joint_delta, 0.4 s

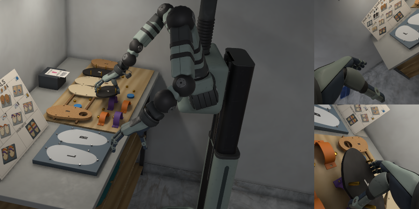R joints 151 67 -10 123 12 20 -62, 419 -364 88, 0 5 -100, 100 3 0, 81, tips 13 -14 101, 18 99 97, 3 97 100, -10 94 100. L joints 159 1 -75 134 -57 -13 -44, 328 413 299, -1 -1 -100, -100 -1 1, 81, tips 13 10 103, 18 -89 104, 3 -89 105, -11 -90 102. Torso joints 765. Base. Camera 380 1501 1051, -10 -87 -48, -99 7 9

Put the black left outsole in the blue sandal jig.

R507502490502496501495500t500512503i500494503m501496501r500500501 L503497497505500498497500 B557601582
